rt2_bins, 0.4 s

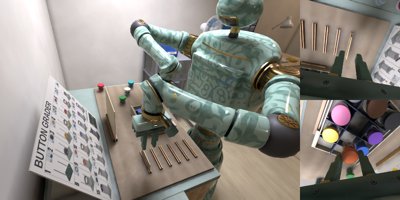R 387 -95 111, 20 -23 -95, 75 66 0, 37. L 532 157 129, 0 0 -100, 100 -7 0, 26. Base. Camera 729 470 552, -42 -72 -55, -89 45 9

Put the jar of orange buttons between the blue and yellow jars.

0 128 128 126 128 128 128 175 128 128 128 128 128 128 195 128 128 128
